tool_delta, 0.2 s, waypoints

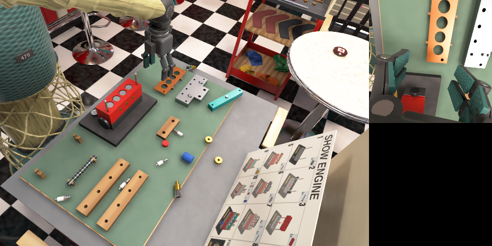R -37 605 691, 0 100 0, 75 0 -66, 78. Base. Camera 724, 8 80 60, 100 -10 0

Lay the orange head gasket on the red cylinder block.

R547503521500501485500 B500500500
